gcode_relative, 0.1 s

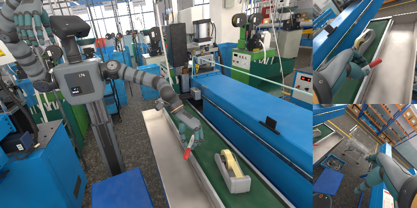R 383 20 1425, 0 0 -100, 100 0 0, 96, tips 15 -12 123, 21 106 124, 4 106 125, -13 107 122, -28 104 102. L 539 434 980, 15 -14 -98, -68 -73 0, 11, tips 16 -35 124, 21 -61 125, 4 -61 125, -12 -60 122, -28 -59 109. Camera 1048 257 1420, -90 13 -42, 20 97 -14

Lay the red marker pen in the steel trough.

T2 G91 G1 X12.4 Y-20.5 Z-3.6 A0.0 B0.1 C3.4 S0.0
T2 M100 (thumb) 0.3 -1.1 -0.5
